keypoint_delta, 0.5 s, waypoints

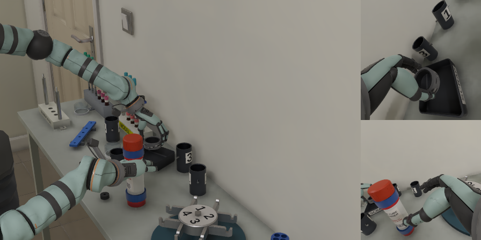R -136 722 1310, -9 50 86, 99 -1 10, 73, tips 13 -3 104, 17 83 105, 3 83 105. L -109 818 1659, 0 100 0, -99 0 15, 51, tips 12 -8 105, 19 -71 105, 4 -72 105. Base. Camera 1712, -1 41 91, 100 2 0

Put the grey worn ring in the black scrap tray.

R500500500504500501495500500t500500499i500500500m500500500 L500522499514500497485500502t505457485i498529493m500517496 B500500500
